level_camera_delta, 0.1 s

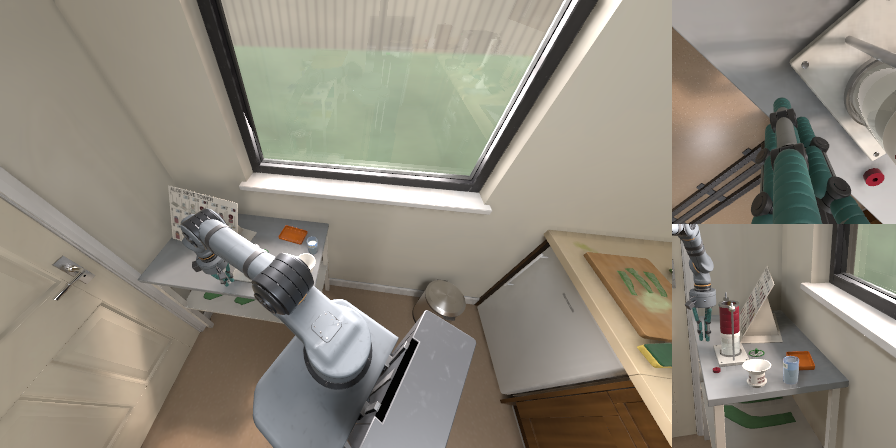R -489 927 483, 0 100 -1, 11 1 99, 16. Base. Camera 991, 0 75 67, 100 0 0

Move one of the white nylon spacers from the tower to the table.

R499529498501505501494 B500500500
